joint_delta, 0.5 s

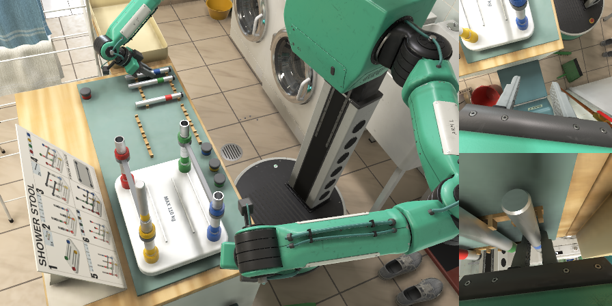R joints 56 60 -88 68 -81 100 -163, 423 -525 867, -69 14 -71, -19 -98 -1, 17. L joints 85 52 -89 77 106 -91 -101, 641 362 1099, -19 -26 -95, -81 58 0, 50. Torso joints 778. Base. Camera 920 593 1906, -40 -48 -78, -82 56 8

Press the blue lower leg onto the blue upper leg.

R524557508646449465534483 L500500500501500500500500 B500500500
